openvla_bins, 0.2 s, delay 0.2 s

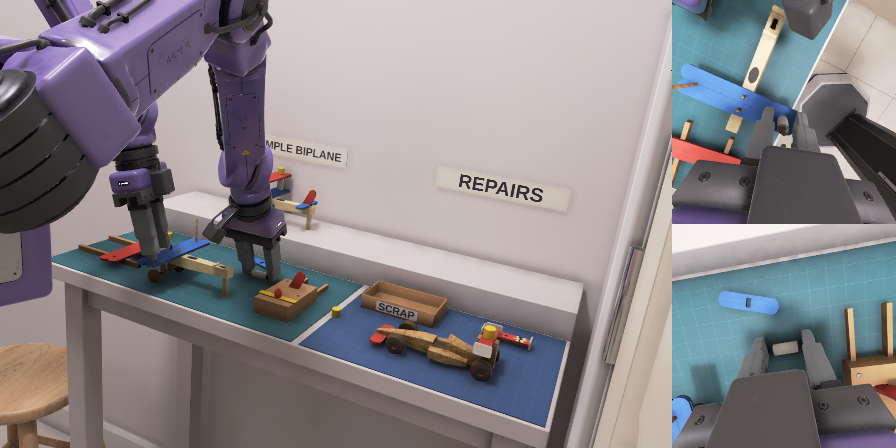R -132 79 1049, 5 82 57, 91 21 -37, 41. L -286 31 941, 14 96 24, -19 27 -94, 24. Base. Camera 409, 10 -95 -29

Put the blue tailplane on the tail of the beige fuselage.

127 121 123 128 128 128 112 127 120 126 128 128 128 66 128 128 128
